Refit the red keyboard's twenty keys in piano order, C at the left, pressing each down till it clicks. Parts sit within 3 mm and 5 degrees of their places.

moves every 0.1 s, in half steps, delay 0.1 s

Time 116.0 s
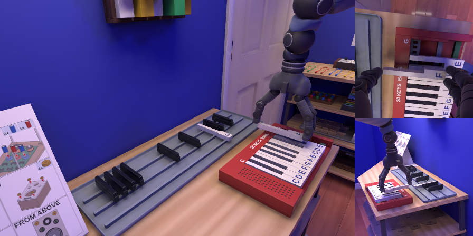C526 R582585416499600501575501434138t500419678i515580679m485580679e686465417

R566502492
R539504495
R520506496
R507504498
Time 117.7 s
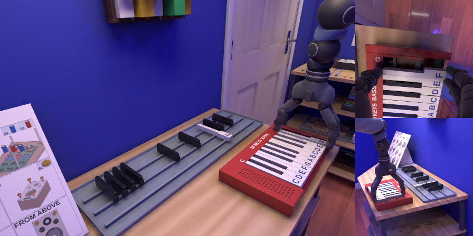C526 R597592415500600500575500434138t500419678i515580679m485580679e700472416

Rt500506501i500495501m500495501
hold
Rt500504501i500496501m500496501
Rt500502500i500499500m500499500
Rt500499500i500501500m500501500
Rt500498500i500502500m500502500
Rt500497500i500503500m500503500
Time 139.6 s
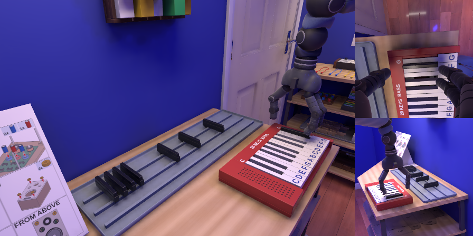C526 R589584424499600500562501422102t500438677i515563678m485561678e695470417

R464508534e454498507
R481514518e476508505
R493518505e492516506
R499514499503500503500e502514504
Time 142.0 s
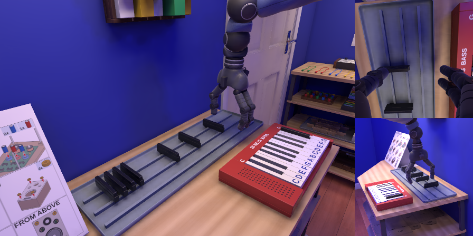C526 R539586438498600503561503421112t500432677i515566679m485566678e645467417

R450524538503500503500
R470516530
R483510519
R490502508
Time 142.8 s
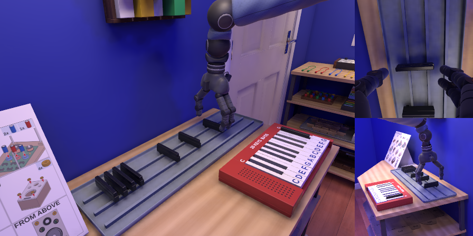C526 R528591447497600504561505421112t500432677i515566679m485566678e632472416

hold
hold
R501496499
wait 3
R501508496t500508500i500493500m500492500
R501518496t500512500i500489500m500489500
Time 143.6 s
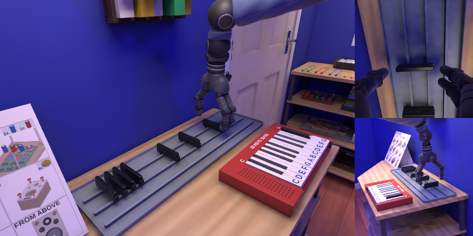C526 R528591447497600504561505421112t500432677i515566679m485566678e632472416

R501516496i500489500m500489500
Rt500507500i500489500m500489500
Ri500489500m500489500
Rt500492500i500501500m500495500
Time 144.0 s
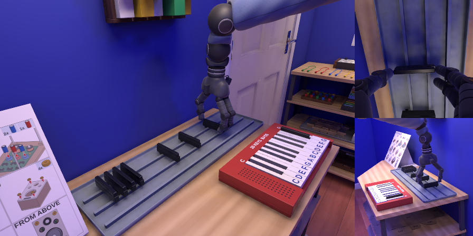C526 R528595446497600504561505421089t500443677i515555678m485554678e632474416

Rt500495500i500500499m500500499
Rt500504500i500497500m500497500
Rt500508500i500494500m500496500
R501494499t500508500i500494500m500495500
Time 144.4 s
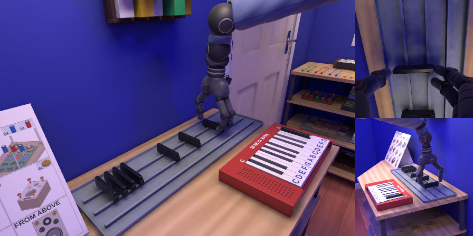C526 R528594446497600504561505421089t500440677i515553678m485549678e632474416

R501482499t500507500i500492500m500495500
R503472494t500508499i500490499m500495499
R515464481t500509499i500489499m500495499
R532462467t500510499i500488499m500495499e534476501
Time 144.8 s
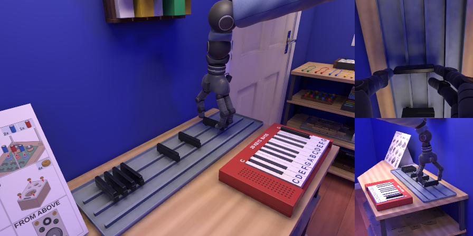C526 R528592446497600504561505421081t500444677i515552678m485543678e633473416

R551454452t500511500i500486499m500495500e557470503
R567450444t500512500i500484499m500496500e571472505
R579462445m500496500e582482507
R589478449t500513499i500482498m500497499e590490508
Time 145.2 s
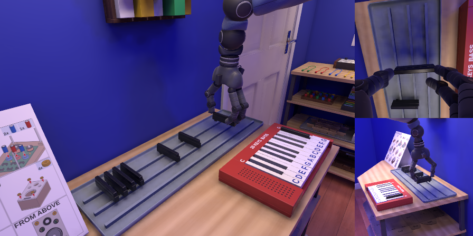C526 R538583438497600505561506421077t500445677i515553678m485537677e645466416

R597490450499498499500e594502509
R597492453t500515499i500480498m500497500e594504507
R598496454e594506504
R598496454t500517499i500479498m500497500e595508499
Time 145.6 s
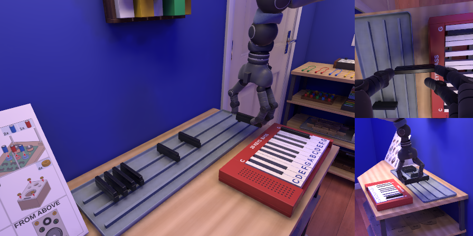C526 R558580427496600505562506422075t500446677i515553678m485534676e666464418

R600498452t500517498i500478497m500497499e596512498
R597498455i500480498e593516495
R579506463t500515499i500481498m500499500e573518496
R558514472t500512499i500481498m500502501
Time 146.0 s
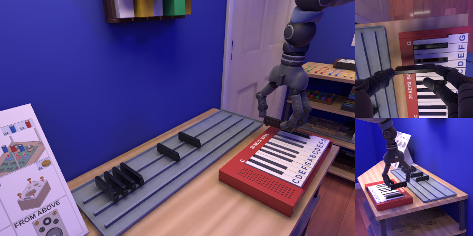C526 R579580418496600505562506422073t500447677i515554678m485531676e687466417

R533516481t500510499i500482498m500503501
R512514492i500483499m500503501
R503508497t500509500i500484499
Ri500483498m500502500
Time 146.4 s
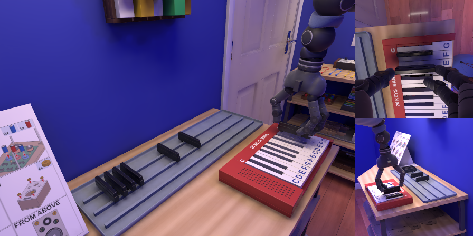C526 R587583414497600504562505422074t500447676i515554678m485533677e694469416

Rt500510499i500481498
Rt500512499i500480498m500499499
Rt500515498i500479498m500497499
R497498494501500501500
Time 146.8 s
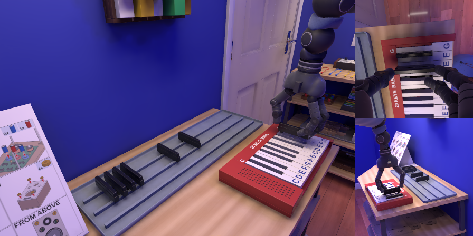C526 R587584414497600504562505422075t500446677i515553678m485534677e694469417

R494500489504500504500
R492502488504502504500t500513499i500481498
R495502490504502504500t500512499i500482498m500501500
R497504494t500511500i500483499m500502501
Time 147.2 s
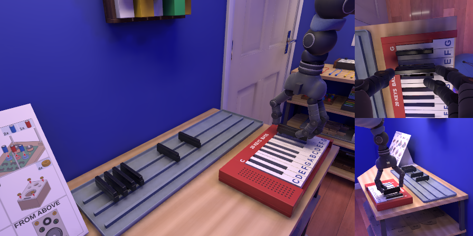C526 R586585413495600506561508421074t500447676i515554678m485532676e694469417

R498506496t500510500
R500506497i500482499
R500508497t500512499i500480498
R501506496t500513499i500479498m500499500
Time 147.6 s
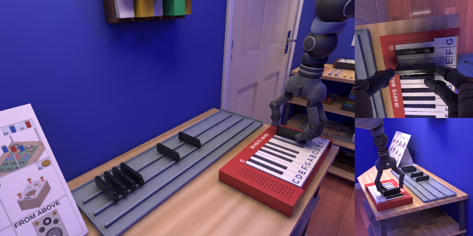C526 R586587413494600507561509421075t500446677i515554678m485534677e694470417

R501506496t500514499
R500506497499500499500
R499506499496500496500t500513499i500480498
R499506499496500496500i500481499
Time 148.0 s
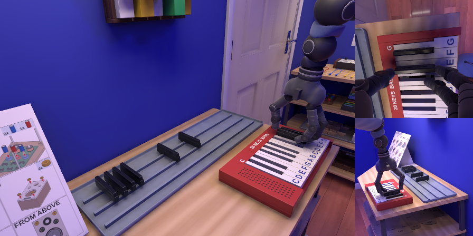C526 R586589413495600506561508421074t500447677i515554678m485533677e693472417

R499504499497500497500
R499502499
R500500497t500512499i500483499m500501500
R500500497
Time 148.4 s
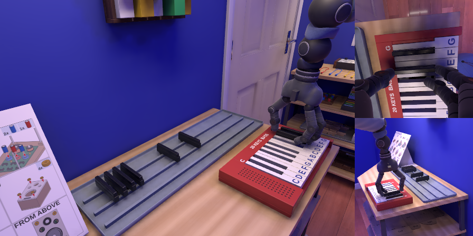C526 R586590413497600504561505421074t500447677i515554678m485533677e691472418

hold
R500498497
hold
Ri500481498
Ri500482499
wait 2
Rt500507500i500489500
Rt500501500i500498500
Rt500499500i500501500m500501500
Rt500498500i500503500m500503500
Rt500497500i500504500m500505500
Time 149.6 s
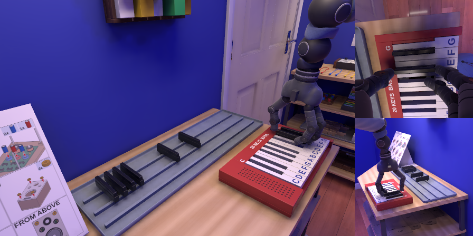C526 R586590413497600504561505421077t500445677i515555678m485534677e691472418

Rt500494500i500507500m500510500
Rt500489500i500514500m500522501
Rt500493500i500515500m500522501
Rt500499499i500514499
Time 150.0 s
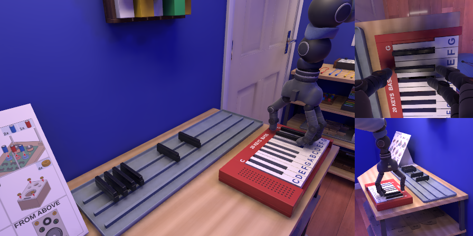C526 R586590413497600504561505421091t500439677i515559678m485545678e691472418

Rt500502500i500510499
R500490497
R500472497i500499500m500502500
R493462505500500497500i500492500
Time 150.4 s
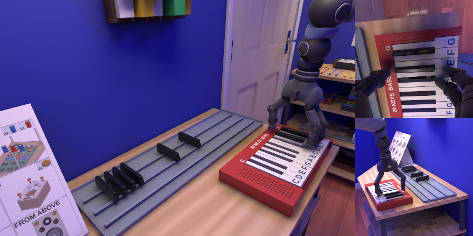C526 R586589413497600504561505421107t500437677i515573678m485560678e691472418

R476472521494498495500i500489501
R457488536493498493500i500490501
R451500545i500494500e441496506
R457506539e453496504
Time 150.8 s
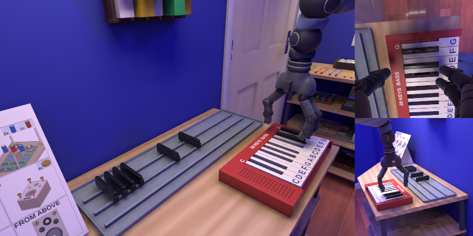C526 R581584417500600501562501422103t500437677i515564678m485561678e686469418

R476514521e473508506
R490518508
R497516500
R500512497503500503500
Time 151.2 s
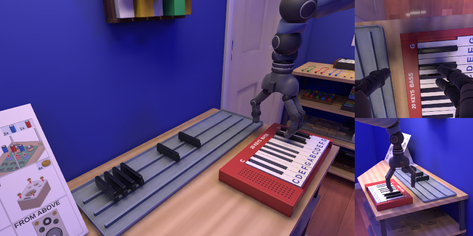C526 R575588423501600500562500422101t500437677i515561678m485561678e678469419

R500512497
R500512497504500504500i500499501
R500512497i500499502
hold
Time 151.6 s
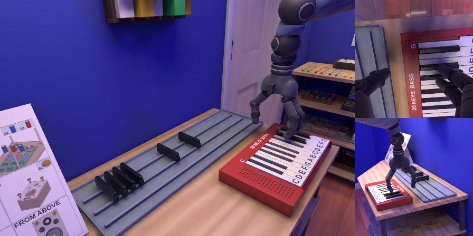C526 R575588423501600500562500422102t500437677i515563676m485561678e678470419

Ri500498503
Ri500497503
R501506496t500495500i500503503m500506500
R501490496502500504500i500504502
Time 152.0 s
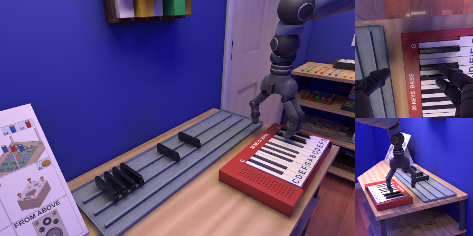C526 R575588423501600500562499422102t500437677i515563677m485561678e677470419

R493480493500500503500i500505502
R468478490i500503500
R440482483503502503500i500501499e448488498
R412490478503502503500e421490498
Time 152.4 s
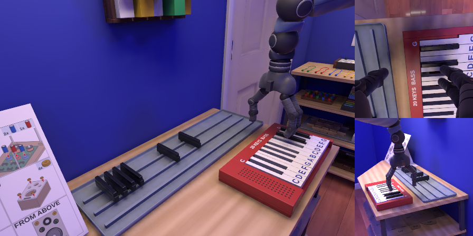C526 R572586423501600499563499422112t500433677i515567680m485566678e675469419

R394492474503500503500i500500499e404494496
R392496473503500503500e401498494
R394496474
R394496474503502503500
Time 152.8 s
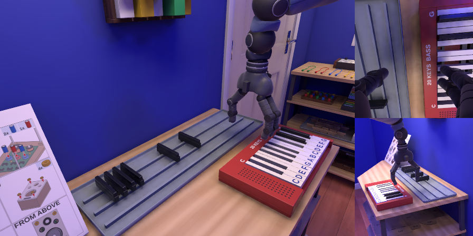C526 R551585418500600501562501422112t500432677i515567679m485567678e656466418

R391498474503500503500
R393498476503500503500e400506480
R394502483503500503500e403508477
R395508497e404516475
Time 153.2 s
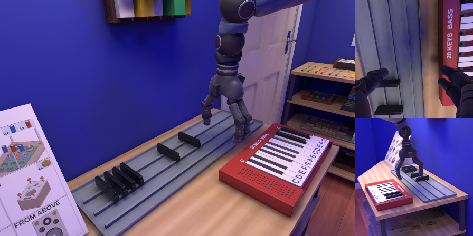C526 R528585414499600502562502421112t500432677i515567679m485567678e634466414

R406516515503500503500e415524477
R427522531e433530482
R448522537503502503500e451528488
R468518530
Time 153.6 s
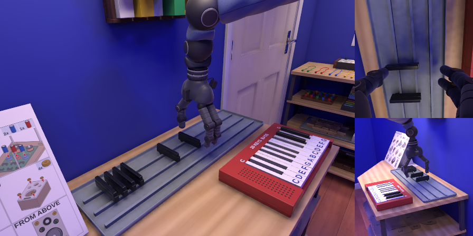C526 R508588417498600503562504421112t500432677i515567679m485567678e615470409

R482510516
R495502506
hold
R501496499
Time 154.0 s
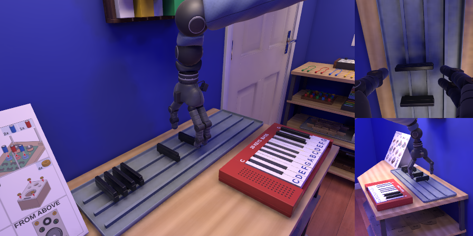C526 R503592421498600504561505421112t500432677i515567679m485567678e610472408

hold
R500502497t500506500i500495500m500494500
R501512499499498501500t500512500i500489500m500488500
R503518497m500488500
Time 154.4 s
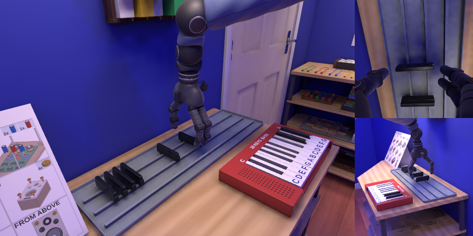C526 R503592421497600504561505421110t500433677i515566679m485566678e610473408

Rt500507500i500489500m500488500
Rt500504500i500489500m500490500
Rt500504500i500490500m500495500
Rt500495500i500501500m500499500
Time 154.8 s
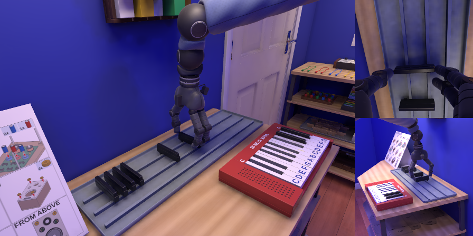C526 R504594421497600504562505421087t500443677i515554679m485551678e611474409

Rt500502500i500497500m500497500
Rt500511499i500491499m500491499
Rt500513499i500489499m500490499
R500492497t500515499i500485499m500488499
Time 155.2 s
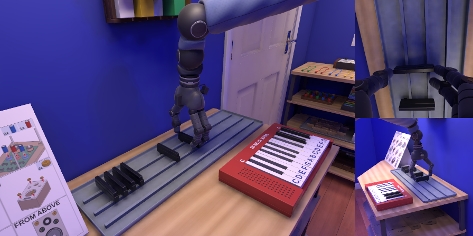C526 R504594421497600504562505421082t500444677i515553678m485544678e611474409

R500480497t500516499i500481498m500490499
R505470491t500517499i500479498m500491499
R520464478t500518498i500477497m500493499
R541458464t500519498i500476497m500495499
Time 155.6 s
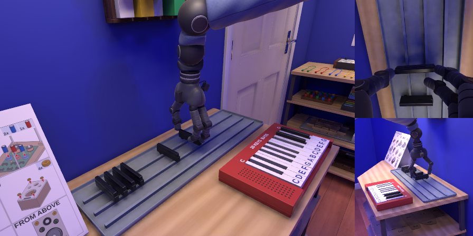C526 R505591420497600504562505421074t500447677i515553678m485532677e612473409

R561450453t500516498i500479498m500498500e557466511
R580452453t500514498i500481498m500501500
R595466467t500511499i500483499m500504501
R605482482t500509500i500484499m500505501
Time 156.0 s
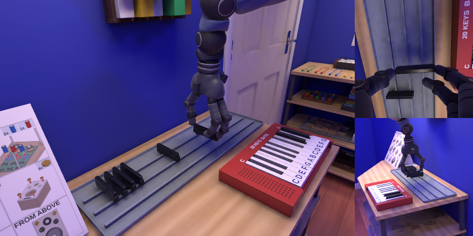C526 R519581412496600504562506421072t500447676i515554678m485530676e625465411

R612494493t500508500i500484499
R612496496e600500520
R612496496500498497500t500511499i500481498m500499500e601498516
R612496496t500514499i500479498m500497500e604502513
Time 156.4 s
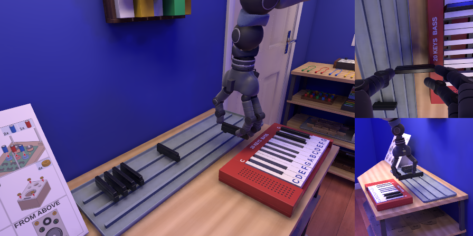C526 R542580410496600504562506421075t500446677i515554679m485534677e647464416

R612496496t500515498m500497499e607508510
R612496496499500499500t500514499e609512507
R612498496t500513499i500482498m500500499e609512502
R603502496t500511499i500483498m500502500
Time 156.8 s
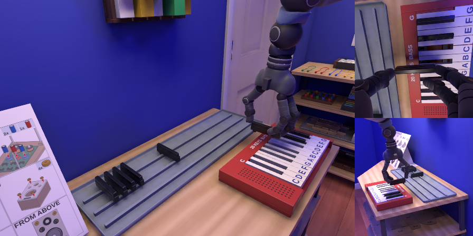C526 R566580410496600504562506422073t500447677i515553678m485531676e670464418

R583508494m500503501
R558514496t500510500
R530518497t500510499i500482498
R510514498
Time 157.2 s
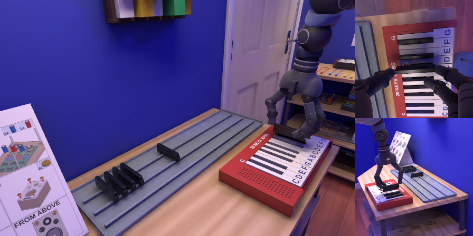C526 R582582409496600504562506422075t500447677i515554678m485533677e688468417

Rt500512499i500481498m500499500
R500498497
hold
hold
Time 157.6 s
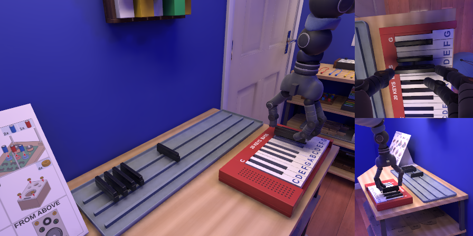C526 R582584409497600504562505422074t500446677i515553678m485533677e689469418

R498498496i500483499
R495500493503500503500
R494500489504500504500
R495500488504502504500
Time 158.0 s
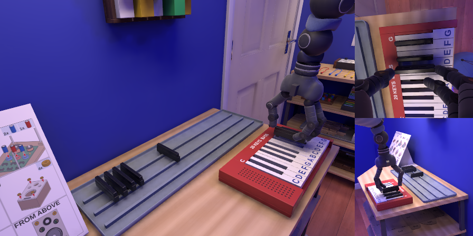C526 R582584409496600505562507422074t500447677i515553678m485533677e689469418

R495502490504502504500
R497504494
R500506497t500511500m500501500
R500508497
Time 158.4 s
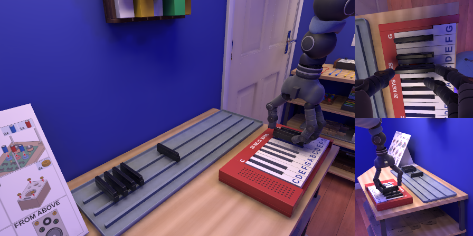C526 R581585407493600507561510422074t500447677i515553678m485533677e689470418

R500508497
R501506496t500512499i500481498
R501506496499500499500t500513498i500480498m500499499
R500506497497500497500m500498499
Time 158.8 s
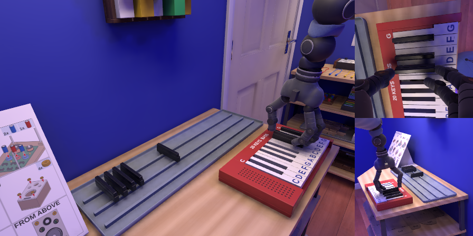C526 R581588407494600507561510422075t500447677i515553678m485533677e688471418

R499506499496500496500
R499506499496500496500t500513499i500481498
R499506499t500512499i500482498m500500501
Ri500483499m500501501
